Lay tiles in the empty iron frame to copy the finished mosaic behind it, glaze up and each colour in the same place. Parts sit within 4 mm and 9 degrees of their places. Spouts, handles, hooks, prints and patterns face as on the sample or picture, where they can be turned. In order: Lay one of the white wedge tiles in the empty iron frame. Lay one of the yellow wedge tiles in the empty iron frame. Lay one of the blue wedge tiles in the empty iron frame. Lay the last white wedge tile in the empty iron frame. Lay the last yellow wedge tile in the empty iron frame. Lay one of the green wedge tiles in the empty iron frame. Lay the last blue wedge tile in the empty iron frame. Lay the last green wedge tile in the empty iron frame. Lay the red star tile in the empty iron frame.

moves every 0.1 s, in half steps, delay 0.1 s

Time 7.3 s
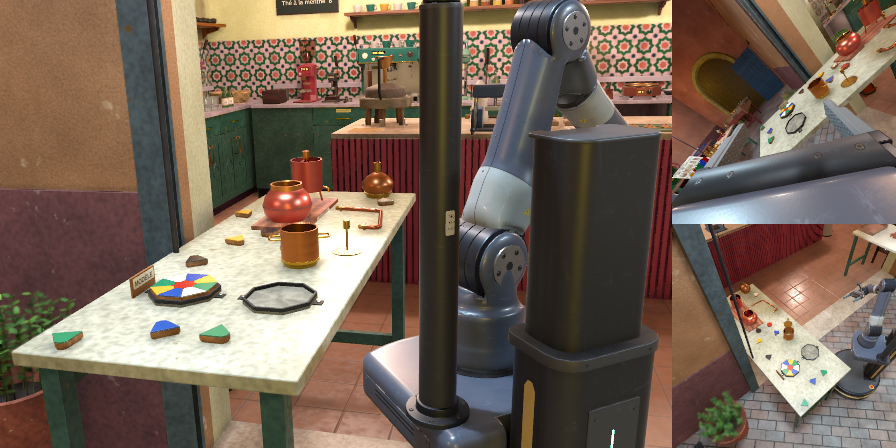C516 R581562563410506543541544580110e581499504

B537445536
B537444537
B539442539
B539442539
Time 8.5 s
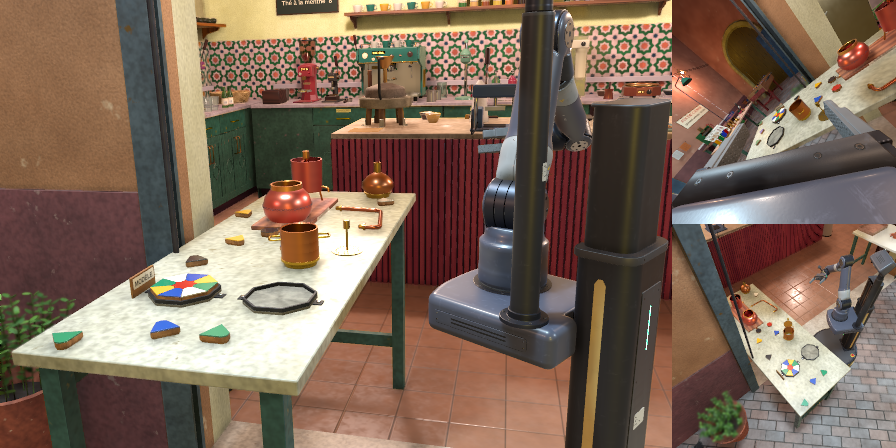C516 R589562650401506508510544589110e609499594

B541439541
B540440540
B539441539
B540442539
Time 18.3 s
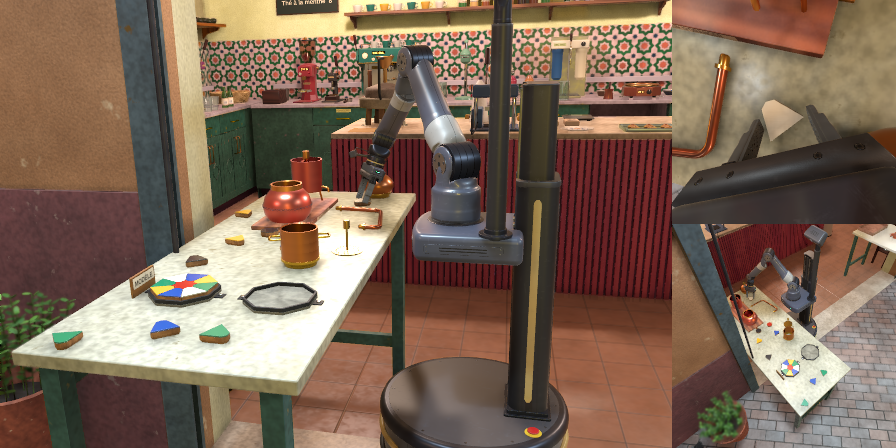C516 R519633799463593491476500597064e561514755

hold
R502500499
R502500499
hold
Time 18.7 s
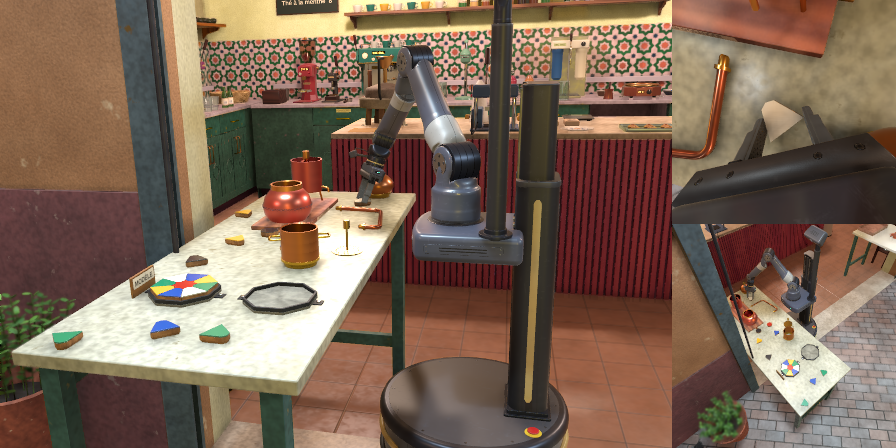C516 R519633799463593491477500597053e561514754

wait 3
R500490500
R499476498
R499452496505498502500
R499432492510498503500
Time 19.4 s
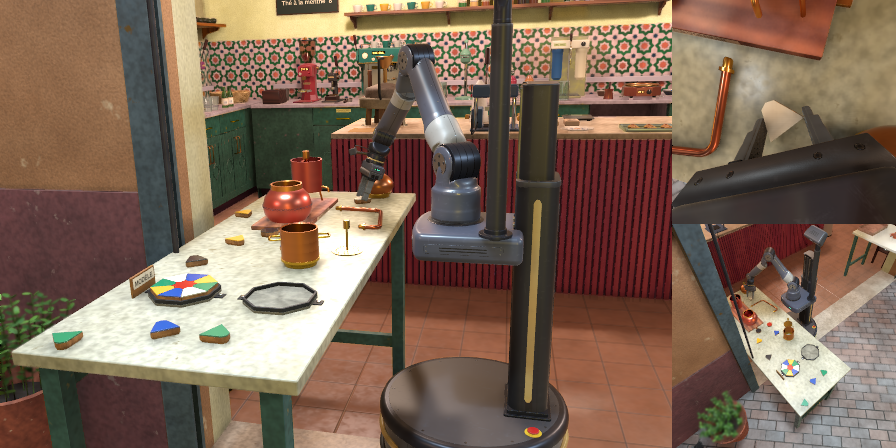C516 R519629799463593492477500597053e562513753

R495418476510496505500
R489410459511494506500
R482412443511492506500
R479420429508490505500
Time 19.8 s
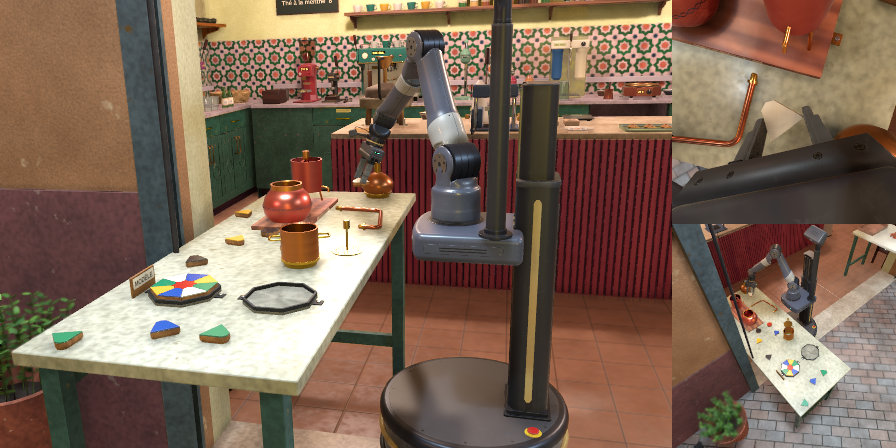C516 R517611792460592499474490596053e567503739

R475430420506486504500
R474438411504484505500
R472448406502482506500
R471456402502480506500
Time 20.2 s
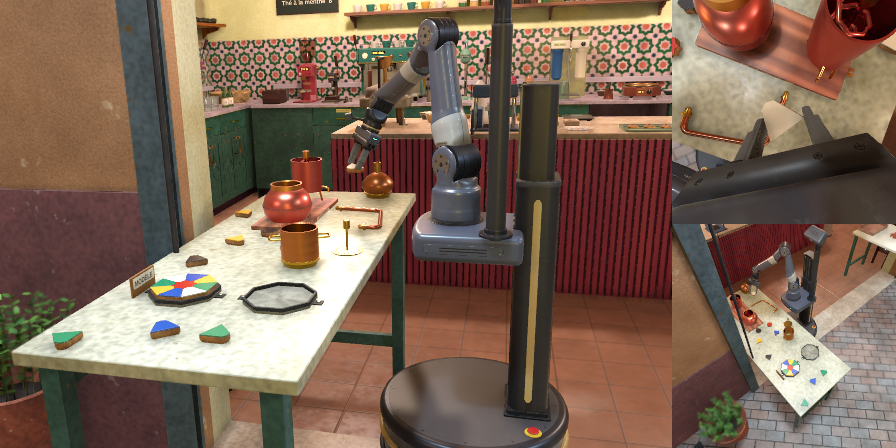C516 R512596774457590499464484592053e573495719

R470462400501478504500
R469466398501476502500
R466470395499474503500
R468474395499472503500
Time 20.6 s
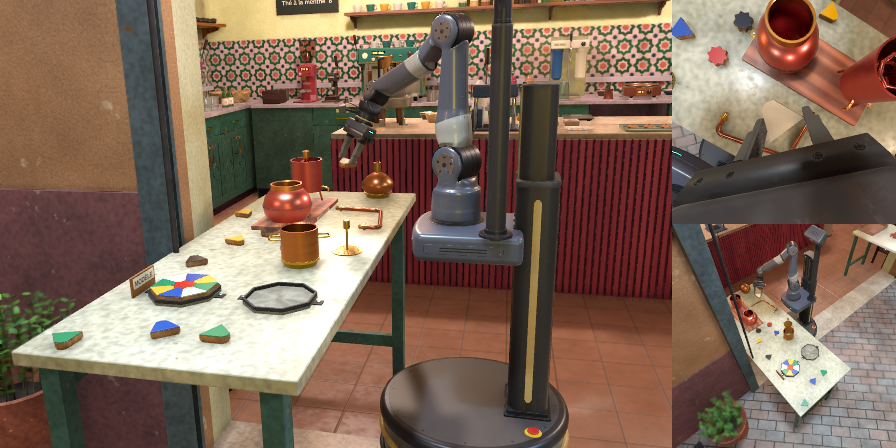C516 R505588751456589493449482584053e581493705

R467478393499470503500
R468482395498470501500
R466486395496468500500
R465488393496466500500
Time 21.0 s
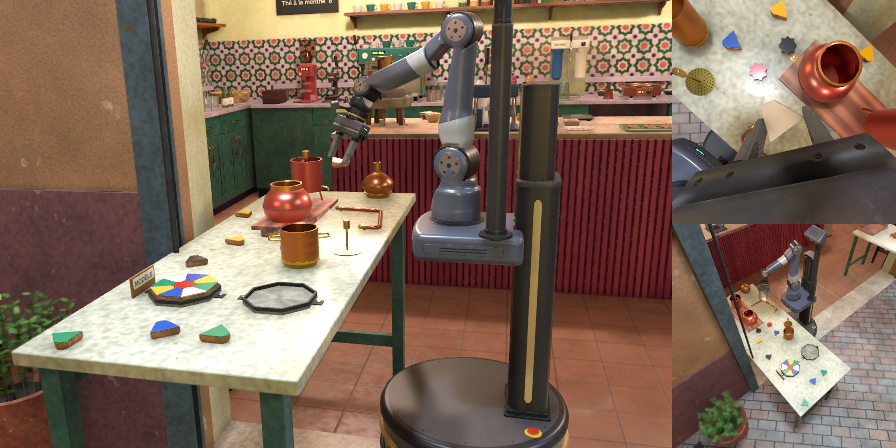C516 R498584728458589483432481571053e586493700

R466492391497466497500
R466494391497468497500
R464498392496468495500
R465500393496468495500
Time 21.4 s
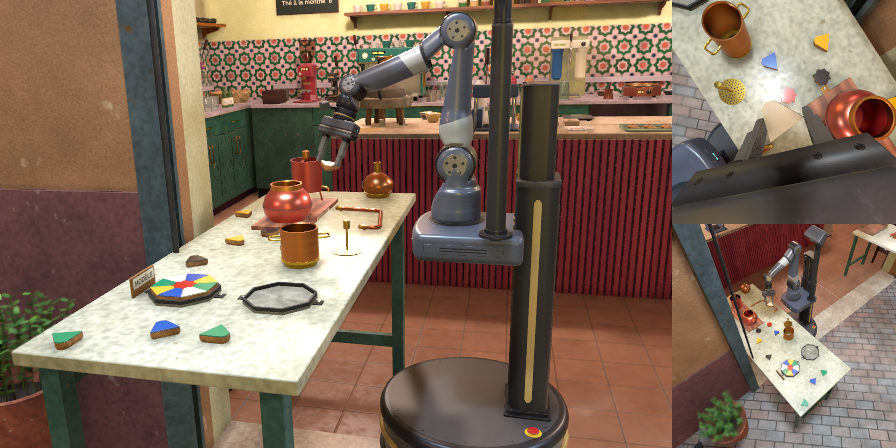C516 R490582704466590472416484552053e584493701

R464502392496470495500
R467504393498472494500
R468508395498472494500
R467510397498474494500
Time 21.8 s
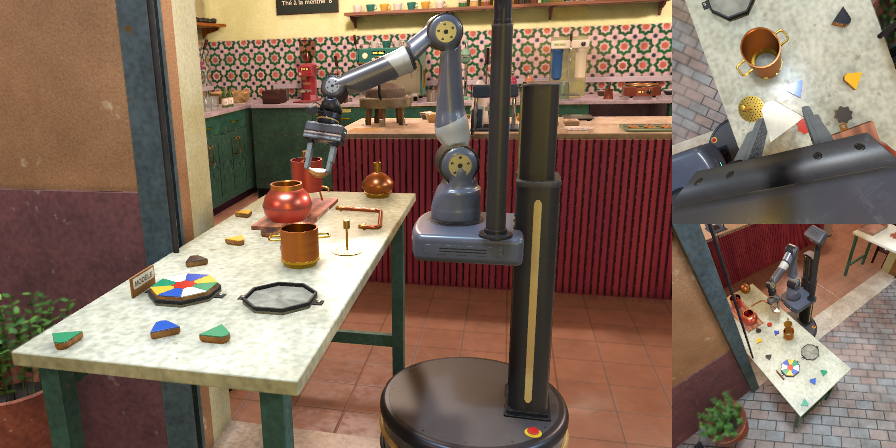C516 R483583680477591465406489532053e574494702

R467512397498478494500
R466516395499478496500
R468520395499478496500
R468522396500482496500
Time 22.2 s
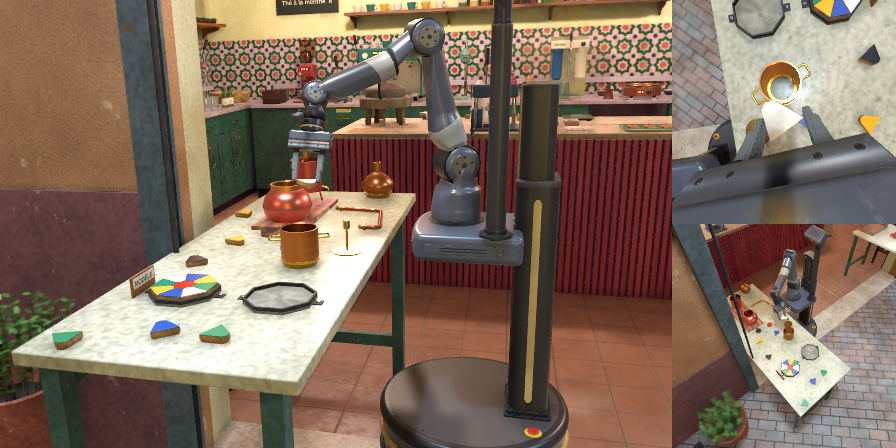C516 R476586657487591461401493515053e560497697

R467524399500484496500
R469528398499484496500
R470530400499484498500
R471534402500486500500
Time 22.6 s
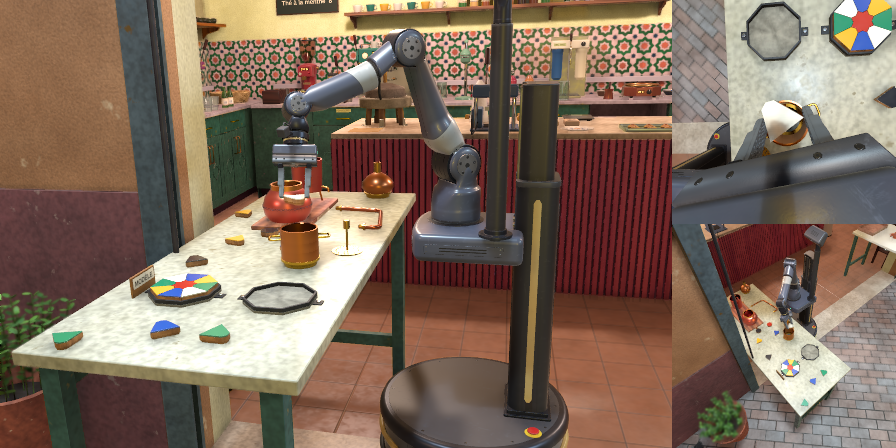C516 R469592635496592461400496502053e545503687

R471540402499488498500
R472542406499490498500
R472548410500492500500
R473554414500492500500
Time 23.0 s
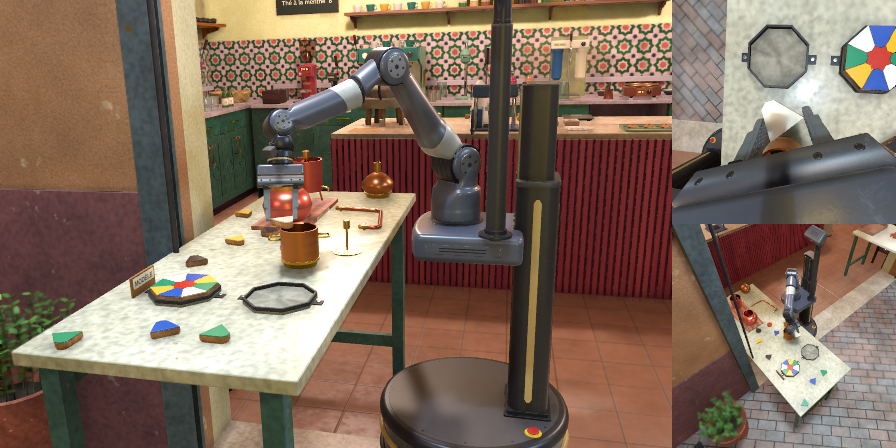C516 R462601613501592461400498493053e532514674

R476564417499494498500
R479568424499494498500
R481564441500496500500
R487556456502498499500
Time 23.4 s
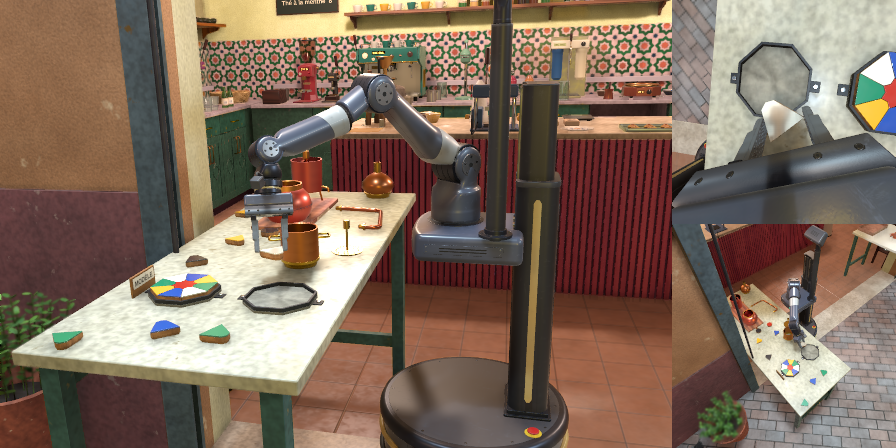C516 R456615595504593462401499488053e522530662

R492540473
R497526486
R499512496
R500504500
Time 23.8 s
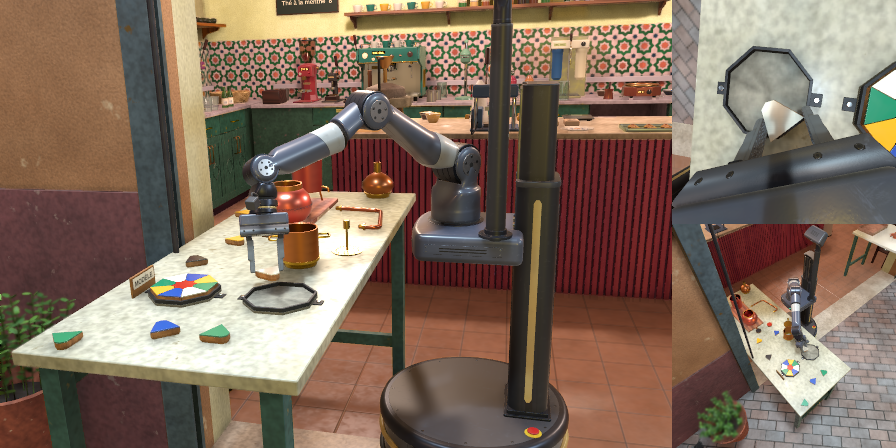C516 R454623590504593463401500487053e518540656

hold
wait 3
R503496503
hold
R503496503
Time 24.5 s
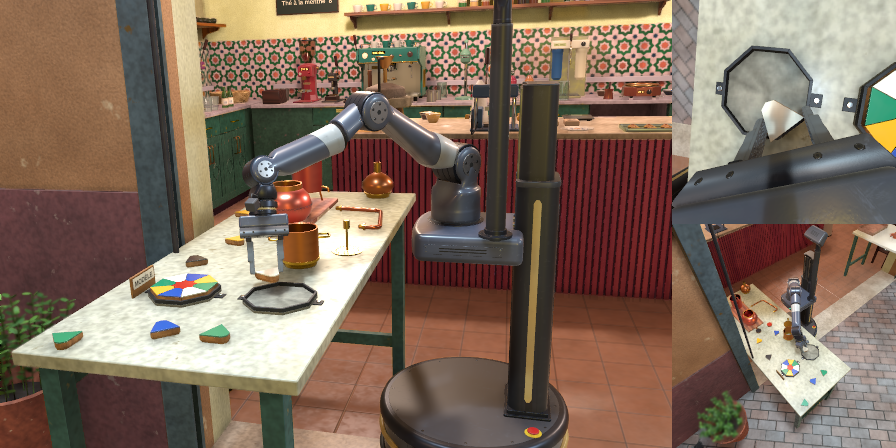C516 R454623590504593463401500487053e518541656

hold
hold
hold
R499504503499502498500
R498512505
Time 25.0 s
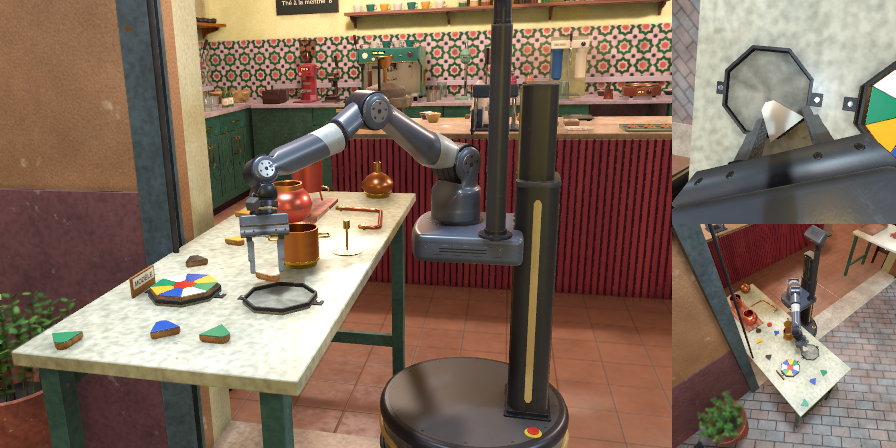C516 R455623590504593463401500487053e518541656

R498518507
R501518504
R501518502
R503516501
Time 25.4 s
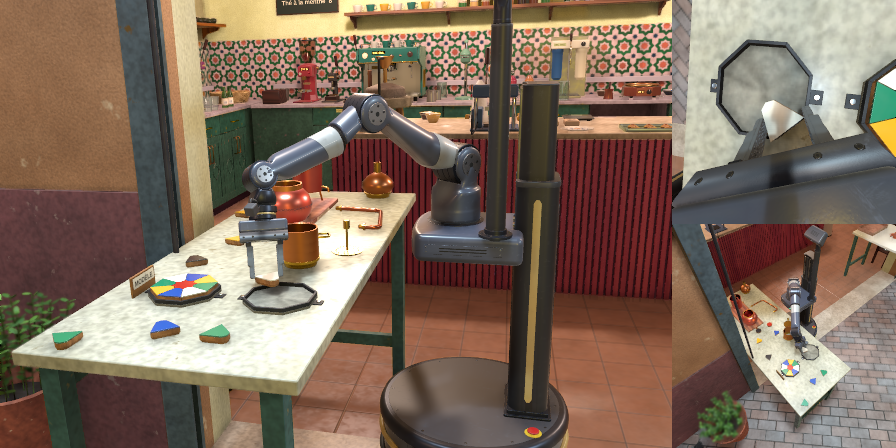C516 R454627591505593463401500488053e517542656

R503514501
R503510501
R503506501
hold
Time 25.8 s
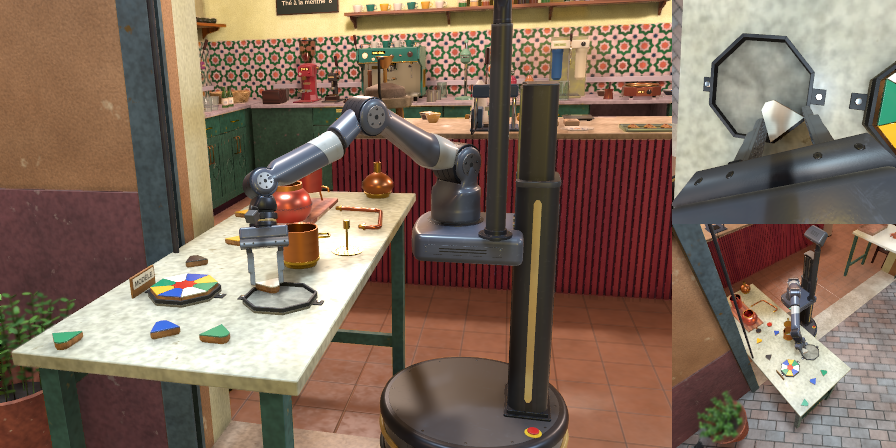C516 R454631591505593463401501488053e516544656

hold
R501498502
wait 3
R500498500500500500510
hold
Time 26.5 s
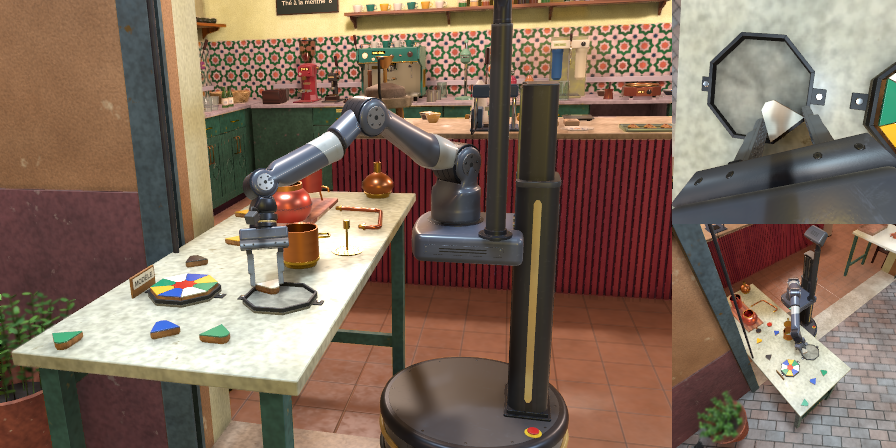C516 R454631591505593463401500488053e516544656

hold
hold
hold
hold
